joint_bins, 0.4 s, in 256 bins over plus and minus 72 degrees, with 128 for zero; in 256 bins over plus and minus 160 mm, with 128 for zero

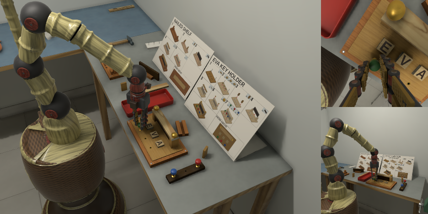R joints 29 -15 29 117 1 50 112, 364 -179 71, 0 0 -100, 63 -78 0, 23. Torso joints 98. Base. Camera 44 -1112 1073, 30 67 -68, 91 -42 0

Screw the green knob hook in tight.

128 128 128 128 128 128 193 63 128 128 128 128
